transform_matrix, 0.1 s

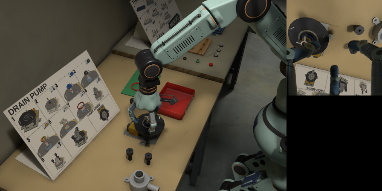R 370 405 144, 0 0 -100, 13 99 0, 60, tips 0 -38 146, 33 19 146, -33 19 146. Base. Camera -73 1094 976, 42 -63 -65, -83 -56 1
matrix: -0.992 0.126 0.003 0.370 0.126 0.992 0.004 0.405 -0.003 0.004 -1.000 0.144; gripper: 0.060; thumb: 0.000 -0.038 0.146; index: 0.033 0.019 0.146; middle: -0.033 0.019 0.146
base: 0.000 0.000 0.000

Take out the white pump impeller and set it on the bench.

matrix: -0.999 0.052 0.005 0.391 0.052 0.999 0.001 0.360 -0.005 0.001 -1.000 0.140; gripper: 0.061; middle: -0.033 0.020 0.146
